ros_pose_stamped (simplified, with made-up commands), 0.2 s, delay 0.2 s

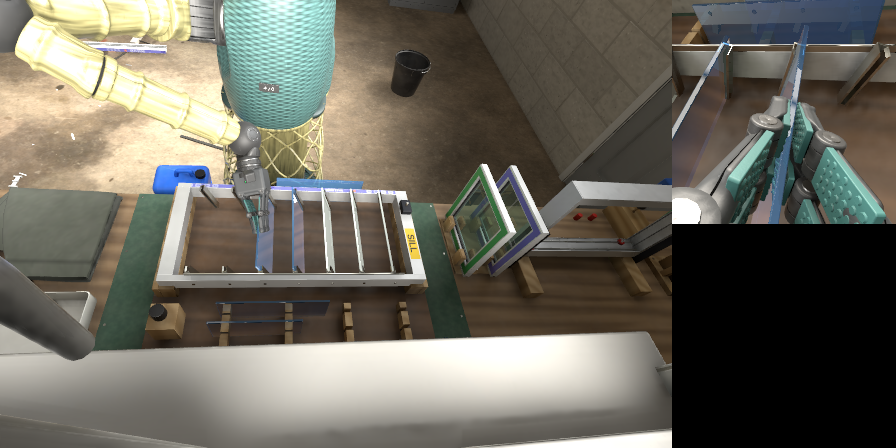R 623 15 878, 79 24 -56, 5 -94 -35, 5. Base. Camera 1126 93 1648, -56 13 -82, 2 99 15
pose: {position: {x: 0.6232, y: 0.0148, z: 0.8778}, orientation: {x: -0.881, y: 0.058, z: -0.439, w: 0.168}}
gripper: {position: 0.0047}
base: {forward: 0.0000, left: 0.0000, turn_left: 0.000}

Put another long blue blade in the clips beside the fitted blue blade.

pose: {position: {x: 0.6222, y: 0.0191, z: 0.8645}, orientation: {x: -0.881, y: 0.058, z: -0.438, w: 0.169}}
gripper: {position: 0.0001}
